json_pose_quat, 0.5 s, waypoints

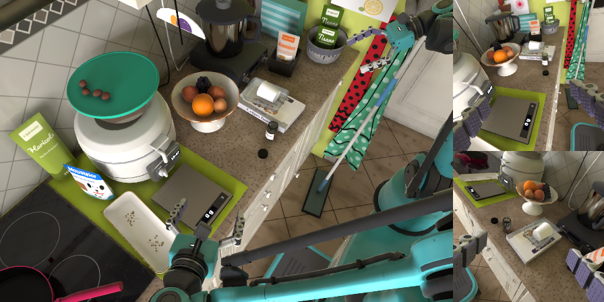R 366 -483 1182, 65 58 -49, 66 -75 1, 116. L 417 185 1197, 35 -83 -43, -92 -39 1, 116. Camera 225 377 1848, 33 -43 -84, -81 -59 -2
{"right": {"position": [0.366, -0.483, 1.182], "rotation": [0.176, -0.807, -0.308, -0.471], "gripper": 0.116}, "left": {"position": [0.417, 0.185, 1.197], "rotation": [0.298, 0.708, -0.465, 0.441], "gripper": 0.116}}

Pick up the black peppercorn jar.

{"right": {"position": [0.366, -0.483, 1.054], "rotation": [0.176, -0.807, -0.308, -0.472]}, "left": {"position": [0.417, 0.185, 1.070]}}
